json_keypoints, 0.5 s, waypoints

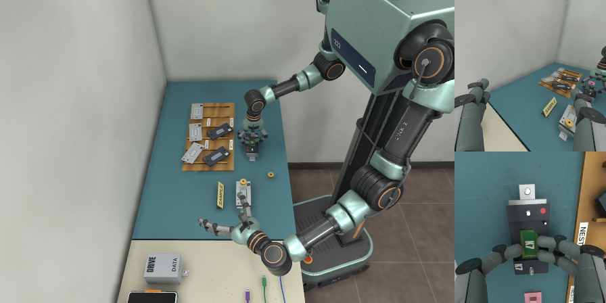R 327 -248 25, 3 0 -100, 95 -31 3, 20, tips 0 -20 129, 12 18 131, -12 18 131. L 573 163 225, 37 -91 -18, -93 -38 0, 126, tips 0 75 145, 12 -74 147, -12 -74 147. Base. Camera 679 687 1095, -16 -64 -75, -96 29 -4
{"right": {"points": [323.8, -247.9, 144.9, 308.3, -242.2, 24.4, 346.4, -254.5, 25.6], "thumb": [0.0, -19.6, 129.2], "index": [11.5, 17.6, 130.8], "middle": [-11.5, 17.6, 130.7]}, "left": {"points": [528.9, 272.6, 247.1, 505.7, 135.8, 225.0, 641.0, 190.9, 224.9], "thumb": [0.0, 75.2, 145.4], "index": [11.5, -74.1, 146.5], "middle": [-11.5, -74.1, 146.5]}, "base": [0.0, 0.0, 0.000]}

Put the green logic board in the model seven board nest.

{"right": {"points": [325.4, -246.7, 145.3, 316.7, -243.5, 25.0, 340.9, -251.4, 25.7], "thumb": [0.0, -15.7, 127.4], "index": [11.5, 13.9, 128.8], "middle": [-11.5, 13.9, 128.8]}, "left": {"points": [528.3, 272.6, 247.3, 505.1, 135.8, 225.1, 640.4, 190.8, 225.2]}, "base": [0.2, 0.2, 0.001]}
